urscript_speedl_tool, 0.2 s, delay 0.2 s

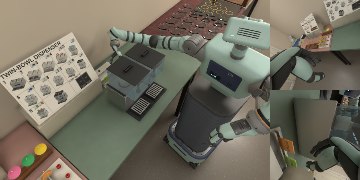R -137 882 919, -48 64 -60, 78 0 -63, 22, tips 13 22 104, 20 56 106, 6 56 105. L 255 534 233, -1 100 0, 98 1 20, 26, tips 13 -20 105, 20 -58 105, 5 -59 105. Base. Camera 1807, 1 78 62, 100 -1 0

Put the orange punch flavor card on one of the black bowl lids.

speedl(in_tool([0.056, 0.001, 0.026, 0.00, 0.00, 0.00]), a=5) # right
rq_move(186) # right
set_thumb([0.000, 0.000, 0.000]) # right
set_index([0.000, 0.000, 0.000]) # right
set_middle([0.000, 0.000, 0.000]) # right
speedl(in_tool([0.000, 0.000, 0.000, 0.00, 0.00, 0.00]), a=5) # left
rq_move(172) # left
set_thumb([0.000, 0.000, 0.000]) # left
set_index([0.000, 0.000, 0.000]) # left
set_middle([0.000, 0.000, 0.000]) # left
set_base([0.000, 0.000, 0.00])
